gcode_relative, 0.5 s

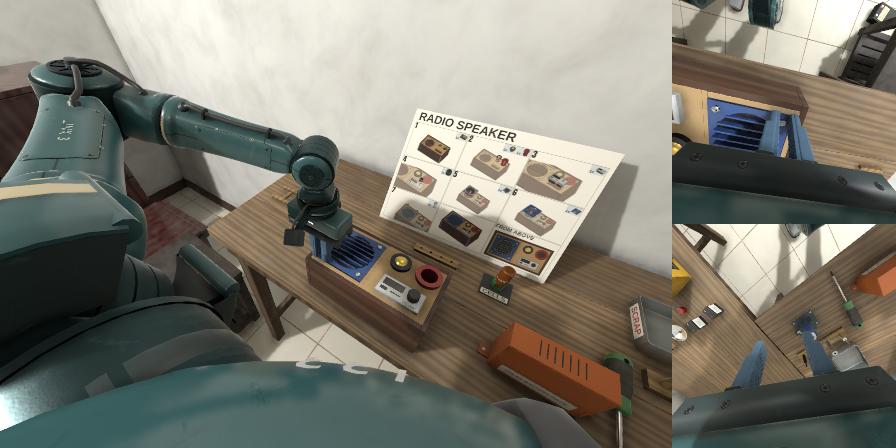R 334 -435 1063, 1 0 -100, 36 93 1, 49. L 336 270 914, 1 0 -100, -3 100 0, 12. Base. Head 37 45. Camera 94 49 1323, 56 43 -71, 61 -80 0

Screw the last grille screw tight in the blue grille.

T2 G91 G1 X0.1 Y-0.7 Z-0.1 A0.0 B0.0 C-1.8 S0.5
